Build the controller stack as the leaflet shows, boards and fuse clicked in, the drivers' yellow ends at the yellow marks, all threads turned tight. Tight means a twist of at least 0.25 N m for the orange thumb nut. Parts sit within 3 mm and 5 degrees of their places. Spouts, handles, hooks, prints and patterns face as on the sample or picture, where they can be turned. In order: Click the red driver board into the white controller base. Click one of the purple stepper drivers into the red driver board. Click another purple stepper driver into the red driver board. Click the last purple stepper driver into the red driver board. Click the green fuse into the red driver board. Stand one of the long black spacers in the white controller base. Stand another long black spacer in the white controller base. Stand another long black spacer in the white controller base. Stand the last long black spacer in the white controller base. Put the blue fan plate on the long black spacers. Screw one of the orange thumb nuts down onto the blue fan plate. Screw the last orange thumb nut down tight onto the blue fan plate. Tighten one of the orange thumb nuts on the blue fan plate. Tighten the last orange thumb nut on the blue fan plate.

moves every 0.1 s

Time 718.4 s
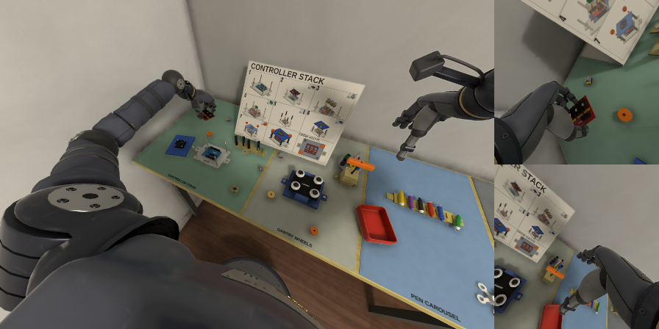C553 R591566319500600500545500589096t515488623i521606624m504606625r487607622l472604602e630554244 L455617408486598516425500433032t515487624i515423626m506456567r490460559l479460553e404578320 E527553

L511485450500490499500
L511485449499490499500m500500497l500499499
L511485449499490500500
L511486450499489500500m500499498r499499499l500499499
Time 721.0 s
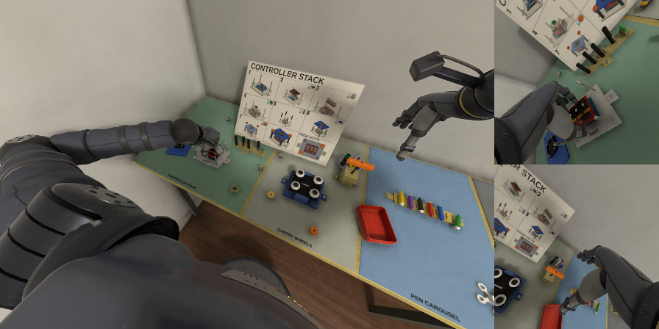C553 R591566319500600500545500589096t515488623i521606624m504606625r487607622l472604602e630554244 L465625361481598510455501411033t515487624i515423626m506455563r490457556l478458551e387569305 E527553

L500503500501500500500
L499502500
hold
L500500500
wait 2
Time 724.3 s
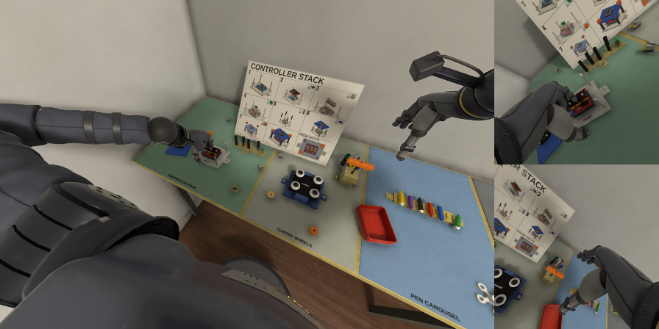C553 R591566319500600500545500589096t515488623i521606624m504606625r487607622l472604602e630554244 L461622354500600501455501411041t515492624i515416626m506457574r490460566l479461559e382543300 E527553

L499514500
L498515500
L498516499i501498500
L497517499i501497500
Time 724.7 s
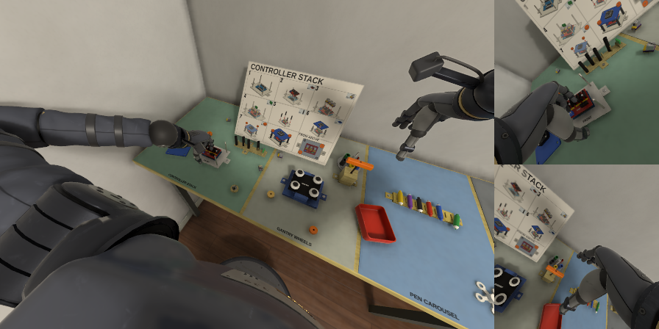C553 R591566319500600500545500589096t515488623i521606624m504606625r487607622l472604602e630554245 L461623355501600504455504411040t515492624i514417625m506457574r490460566l479461559e382544301 E527553

L497518499
L497518499
L497517499495499502500i502496501
Li502495502
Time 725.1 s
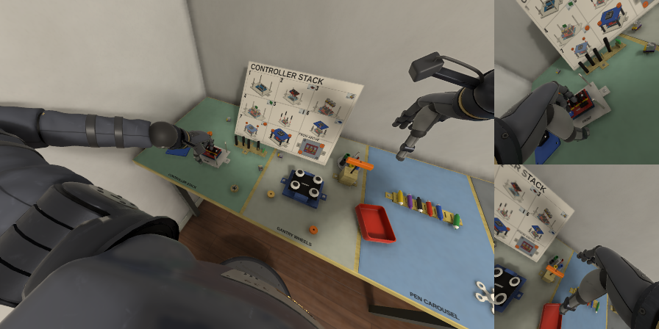C553 R591566319500600500545500589096t515488623i521606624m504606625r487607622l472604602e630554245 L461623355502600505455505411040t515492624i514417624m506457574r490460566l479461559e382544301 E527553

hold
L497516499t500496500i501503502
L497509499t500488500i501512501
L497502499i501512500
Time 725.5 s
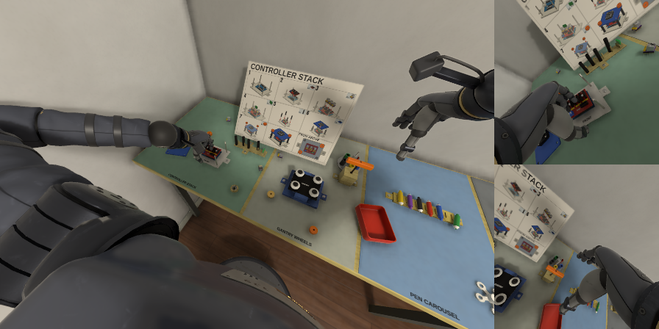C553 R591566319500600500545500589096t515488623i521606624m504606625r487607622l472604602e630554245 L461623355502600504455505411037t515488624i514417626m506457574r490460566l479461559e382543301 E527553

L497497500t500490500i501511500
L498492498t500491500i501510499
L500482498498502502500t500496500i500509499
L504476498499505501500t501491498i501511498m500500499r500499499l500500499
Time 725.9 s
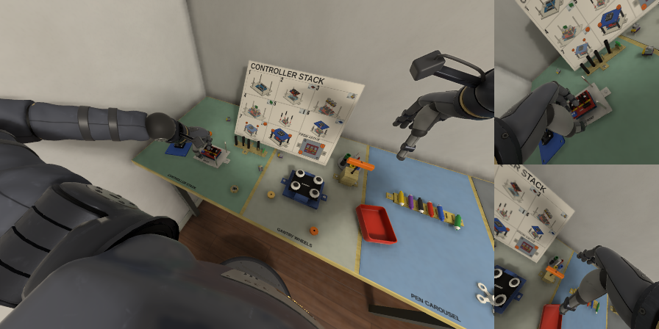C553 R591566319500600500545500589096t515488623i521606624m504606625r487607622l472604602e630554244 L461618354500600500453500412019t515476624i515429625m506457574r490460566l479461559e382540299 E527553

L515476501498510501500t502478493i503524493m500500497r500500497l500500498
L525480503498515502500t500499500i500502500m500500501r500499500l500500501
L534488503497520502500t501489498i501510498m500500499r500500499l500500499
L539493503497522502500t499511503i498490503m500500502r500500502l500500501e521585523
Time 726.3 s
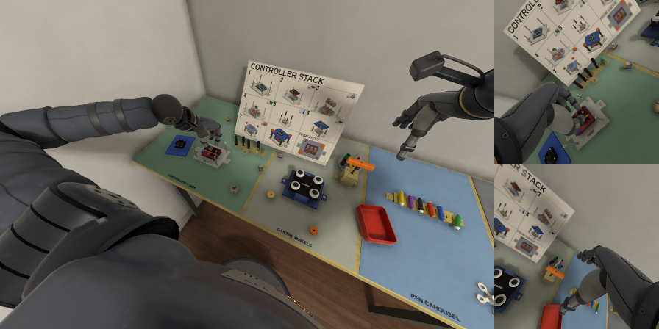C553 R591566319500600500545500589096t515488623i521606624m504606625r487607622l472604602e630554244 L472610354497600497434496425001t516465622i516441623m506457573r490460565l479461559e383553302 E527553

L546498503497525502500i499494502r500500501e539581531
L552501503498528503500t499509502
L555504502498529504500
L555504502498529504500
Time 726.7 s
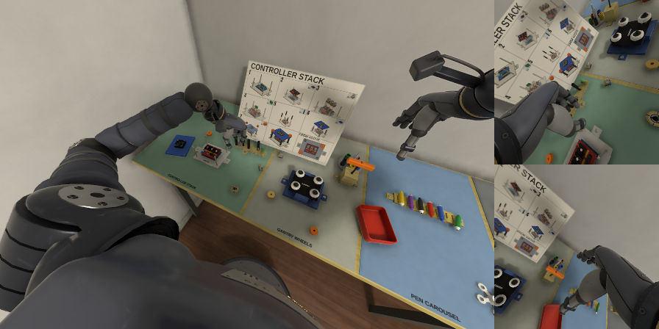C553 R591566319500600500545500589096t515488623i521606624m504606625r487607622l472604602e630554244 L493611356491599495410490457014t515474624i515434625m506457574r490460566l478461559e402582316 E527553

L555504502499528504500
L554504502500528504500
L554505502500528504500
L553505502500528504500
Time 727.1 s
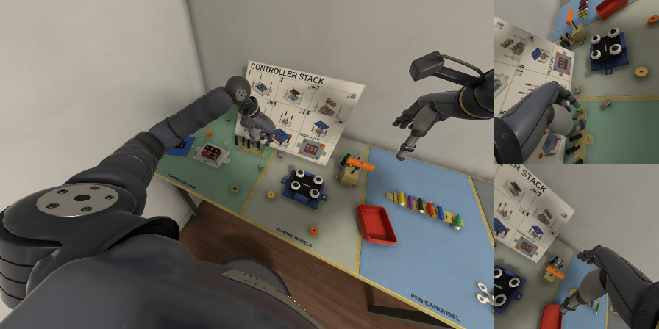C553 R591566319500600500545500589096t515488623i521606624m504606625r487607622l472604602e630554244 L516613357483599499401483497014t515474624i515434625m506457574r490460566l478461559e429588329 E527553

L550507501500527503500
L547509501501525503500
L537513501501520502500
L526515501501513501500
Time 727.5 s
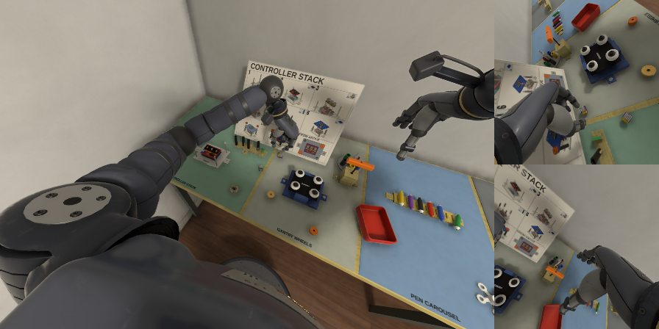C553 R591566319500600500545500589096t515488623i521606624m504606625r487607622l472604602e629554244 L534617358480598506407479529014t515474624i515434625m506457574r490460566l478461559e452586334 E527553

L514516501501507501500
L505514500
L501509500
hold
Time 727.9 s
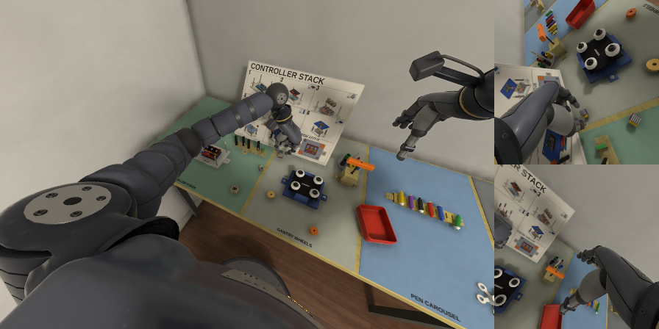C553 R591566319500600500545500589096t515488623i521606624m504606625r487607622l472604602e630554244 L537622358479598507408478533014t515474624i515434625m506457574r490460566l478461559e456588334 E527553

hold
hold
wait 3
L500502500499500498500
L501504501499500497500
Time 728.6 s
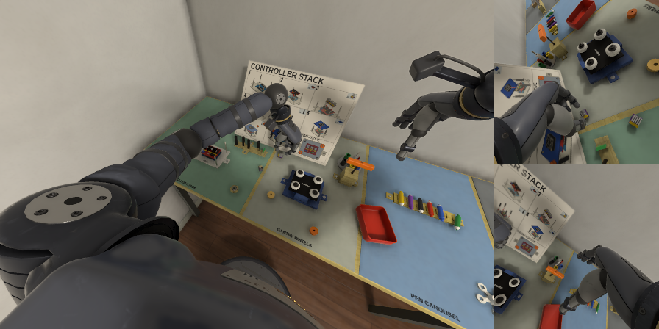C553 R591566319500600500545500589096t515488623i521606624m504606625r487607622l472604602e630554244 L537623358481598506408480533014t515474624i515434625m506457574r490460566l478461559e456588334 E527553

L501506501499500497500
L501507501499500496500
L500509501
L500509500
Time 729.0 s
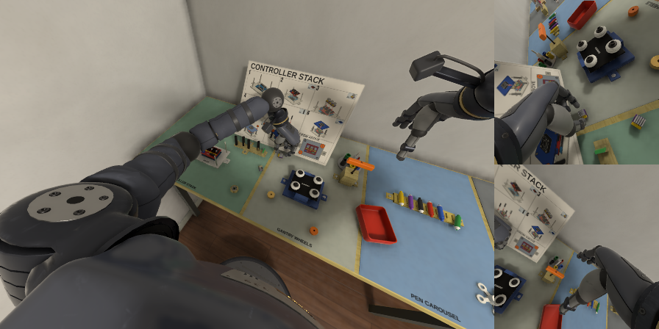C553 R591566319500600500545500589096t515488623i521606624m504606625r487607622l472604602e630554244 L537626359485599505407484533014t515474624i515434625m506457574r490460566l478461559e455590332 E527553

L501508500
L501506500
L500503500
hold
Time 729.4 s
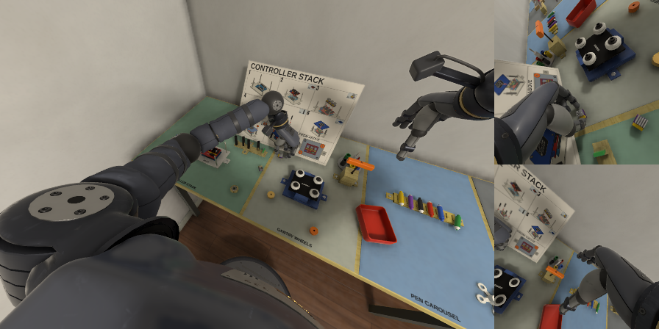C553 R591566319500600500545500589096t515488623i521606624m504606625r487607622l472604602e630554244 L538628359485599506407484533014t515474624i515434625m506457574r490460566l478461559e455591332 E527553

hold
Lt500496500i500504500
Lt500495500i500505500
Lt500495500i500505500
Lt500496500i500506500
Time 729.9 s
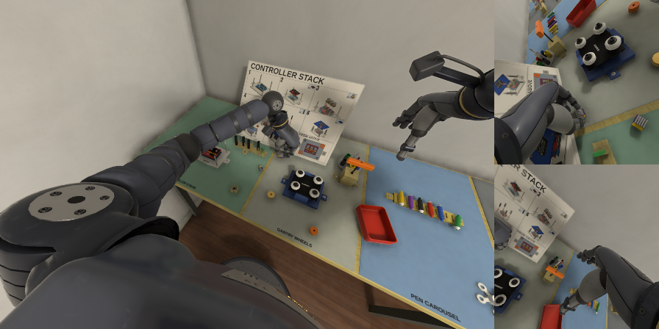C553 R591566319500600500545500589096t515488623i521606624m504606625r487607622l472604602e630554244 L538628359485599506407484533007t515469624i516438626m506457574r490460566l478461559e455591332 E527553

Lt500496500i501505500
Lt500496500i501506500
Lt500499499i500503499
Lt501495498i501507497m500500498r500500498l501500499
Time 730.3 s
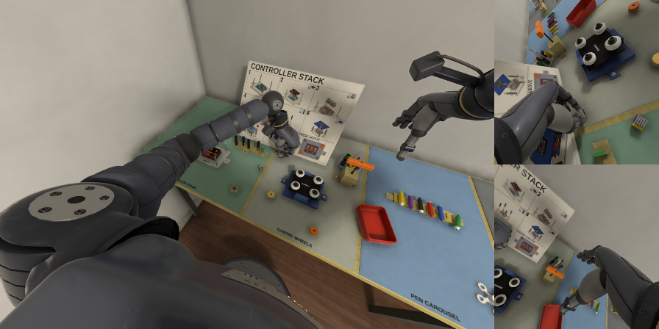C553 R591566319500600500545500589096t515488623i521606624m504606625r487607622l472604602e630554244 L538628359485599506407484533004t515468624i516442626m506457574r490460566l478461559e455591332 E527553

L500499500t501493498i501507497m500500497r500500497l501500497
L500495500t501491498
L498489499m500500497r500500497
L492483498500497500500t500492498m500500497r500500497l500500498
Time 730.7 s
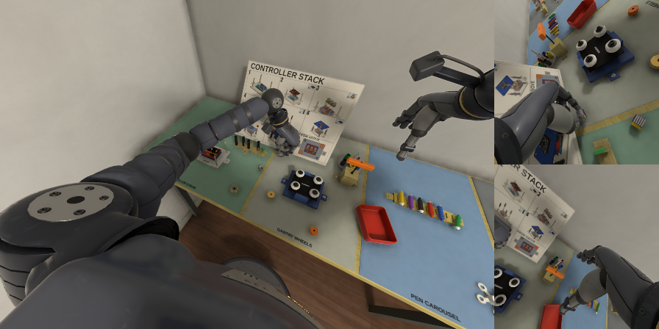C553 R591566319500600500545500589096t515488623i521606624m504606625r487607622l472604602e630554244 L537625358485599505407484533003t515467624i516442625m506456571r490460562l479461556e454590332 E527553

L484478496500492500500t500493498i501507498m500500497l500500498
L472477493500485500500m500500497r500500497l500500498
L462477490500479500500m500500497l500499498
L455479489499475500500
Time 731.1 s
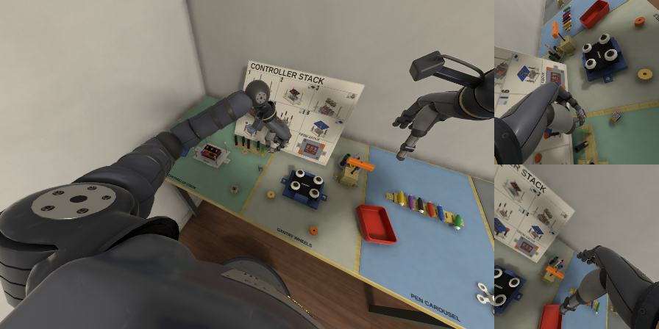C553 R591566319500600500545500589096t515488623i521606624m504606625r487607622l472604602e630554244 L524615355484599502402484509003t515467624i516442625m506456567r490460559l479460554e442590332 E527553

L452480488499474500500m500500497r500499498l500499498
L449483491500474500500
L448485495500473500500
L448487500499473500500m500499499r499498499l500499500
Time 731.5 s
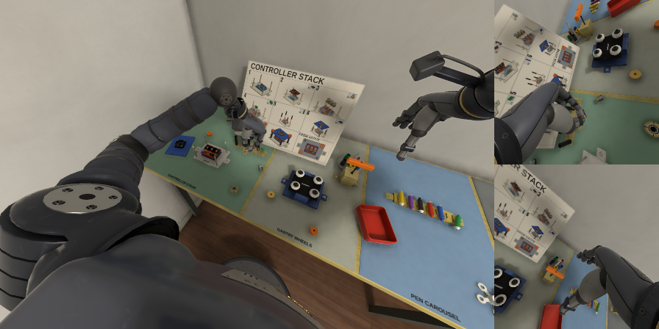C553 R591566319500600500545500589096t515488623i521606624m504606625r487607622l472604602e630554244 L502608351486599496406485470003t515467624i516442625m507456565r490459558l478459552e419587325 E527553

L448489505499474500500
L448493511499474501500
L449496517500473501500
L450499522500473500500
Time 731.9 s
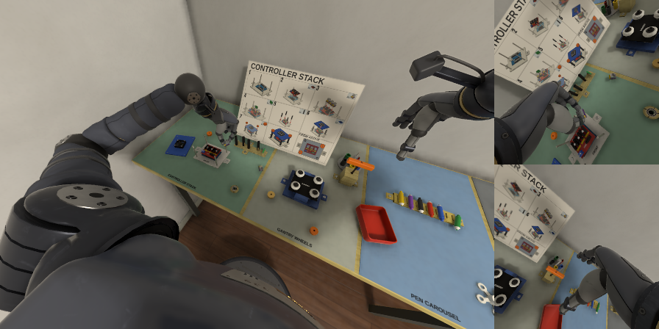C553 R591566319500600500545500589096t515488623i521606624m504606625r487607622l472604602e630554244 L483606356488599491421485440003t515467624i516442625m507455564r490458557l478458552e400577316 E527553

L451503524500474500500
L456509522500476500500
L464515519500478501500
L475521513500484501500
